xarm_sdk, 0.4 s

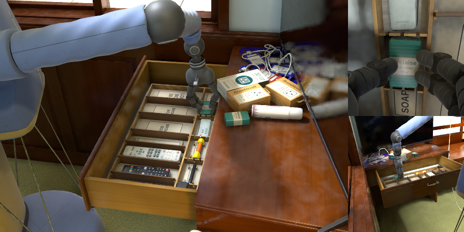R 785 78 741, 13 -4 -99, -92 37 -14, 24, tips 0 -23 177, 15 23 178, -15 23 178. Base. Camera 589 -1397 1823, 4 79 -61, 99 -9 -7
arm.set_servo_cartesian([784.6, 78.2, 741.2, -172.2, 0.5, -111.8])
arm.set_gripper_position(132)
arm.move_thumb(0.0, -23.0, 176.8)
arm.move_index(15.2, 22.8, 178.4)
arm.move_middle(-15.2, 23.3, 178.0)
base.move(0.0, 0.0, 0.0)

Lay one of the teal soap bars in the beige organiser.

arm.set_servo_cartesian([784.4, 78.7, 740.8, -172.2, 0.6, -111.8])
arm.set_gripper_position(114)
arm.move_thumb(0.0, -23.5, 175.7)
arm.move_index(15.2, 23.4, 177.8)
arm.move_middle(-15.2, 23.3, 177.5)
base.move(-0.2, 0.0, 0.0)
